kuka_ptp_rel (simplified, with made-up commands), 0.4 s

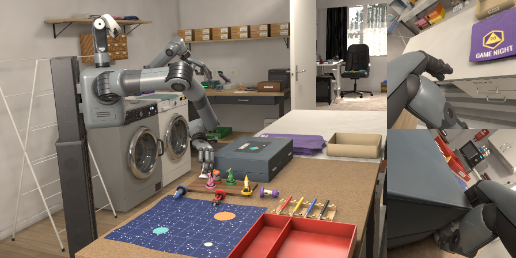R joints 91 49 -118 99 -109 104 -34, 438 -313 39, -16 -39 -91, 19 -92 36, 26, tips 17 24 124, 25 65 125, 6 67 125, -13 40 67. L joints 22 71 9 126 68 -96 38, 518 314 346, 1 1 -100, -100 -1 -1, 96, tips 17 13 122, 29 -106 123, 6 -107 125, -13 -40 67. Torso joints 638. Base. Camera 192 -1983 546, 12 97 -19, 99 -13 -5

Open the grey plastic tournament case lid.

R: PTP_REL {A1 0.52, A2 0.64, A3 -0.03, A4 0.75, A5 0.09, A6 0.21, A7 -0.09}
R: GRIP(9.0)
R: SET_thumb({thumb_x 0.8, thumb_y 9.2, thumb_z -2.7})
R: SET_index({index_x -0.5, index_y -5.5, index_z -1.8})
R: SET_middle({middle_x 0.0, middle_y -4.7, middle_z -1.7})
R: SET_ring({ring_x 0.0, ring_y -0.3, ring_z -4.0})
L: PTP_REL {A1 -0.07, A2 -0.01, A3 0.08, A4 0.03, A5 0.01, A6 -0.01, A7 -0.01}
